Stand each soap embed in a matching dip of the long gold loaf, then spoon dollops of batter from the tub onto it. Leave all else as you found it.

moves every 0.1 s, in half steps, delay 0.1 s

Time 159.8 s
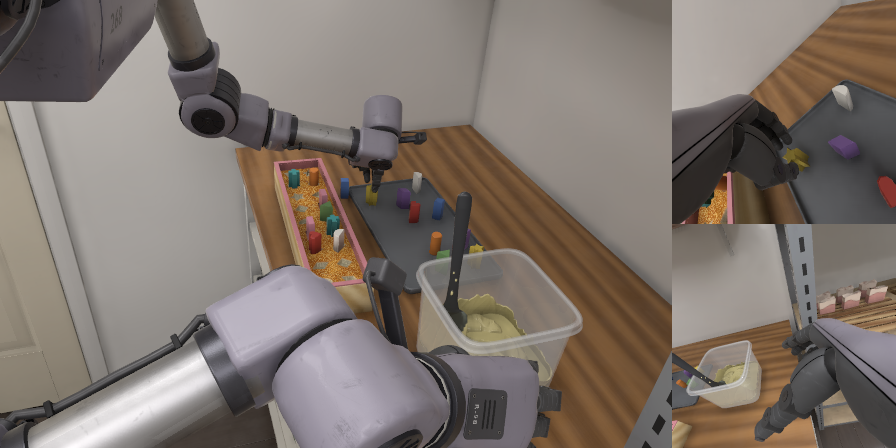C534 R534601339503568573599507489096t515488623i526605624m505606625r484606622l460602603e429577285 L530660526500600500511500401024t515473624i522434625m505433625r489460566l473463559e455596478

Li500505500m500504500
Lt500497500i500505500m500505500
L500500500t500497500i500505500m500505500
Lt500496500i499505500m500505500
Lt500501500i500501500m500505500
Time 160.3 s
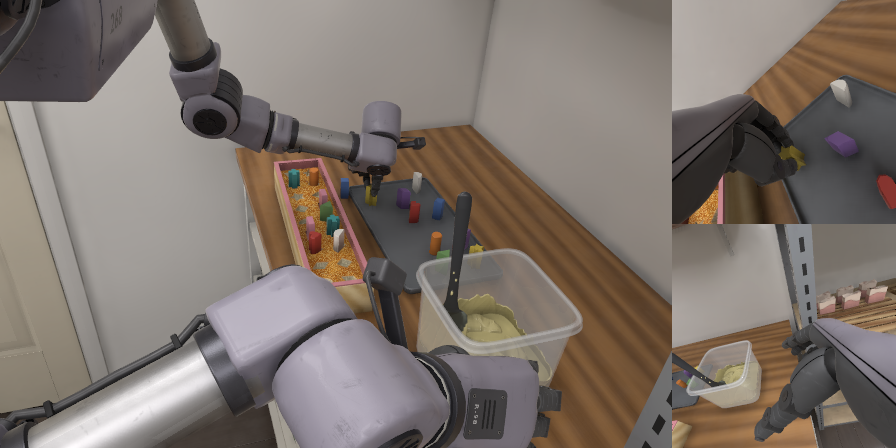C534 R534601339503568573599507489096t515488623i526605624m505606625r484606622l460602603e429577285 L530663526501600500511499401013t515468624i522441626m505440625r489460566l473463559e456596477

Li500500499m500505500
Lm500506500
L500498500m500504500
L500478500t501493499i500503500m500502499
L498452500t501488497i500505499m500503497r500500497l500499498
